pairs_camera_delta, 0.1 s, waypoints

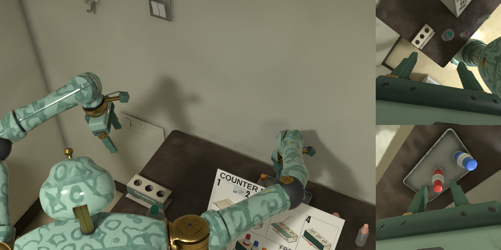R 336 196 1913, 4 68 73, 48 63 -61, 46. L -217 36 1632, 30 66 69, -4 73 -68, 84. Base. Camera 1650, -4 -68 -73

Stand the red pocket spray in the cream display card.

R: position x=+1 y=+7 z=+8 rotation rx=-0.1 ry=+0.0 rz=+0.1 | L: position x=+0 y=+0 z=+0 rotation rx=-0.5 ry=+0.5 rz=+0.2 | base forward=+0 left=+0 turn_left=+0.0
